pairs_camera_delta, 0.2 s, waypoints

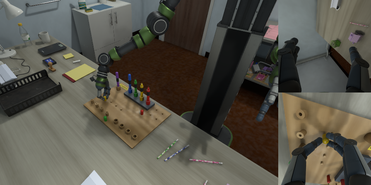R -215 29 1093, 1 76 65, 42 -59 69, 8, tips 0 -13 145, 12 12 147, -12 12 146. L 368 51 506, -51 84 -19, 31 39 87, 126, tips 0 75 145, 12 -74 147, -12 -74 147. Base. Camera 775, -1 -76 -65

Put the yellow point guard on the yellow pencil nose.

R: position x=+1 y=-10 z=-8 rotation rx=+0.0 ry=+0.0 rz=+0.0 grip=-8 thumb thumb_x=+0 thumb_y=+5 thumb_z=-2 index index_x=+0 index_y=-5 index_z=-2 middle middle_x=+0 middle_y=-4 middle_z=-1 | L: position x=+0 y=+0 z=+0 | base forward=+0 left=+0 turn_left=+0.0
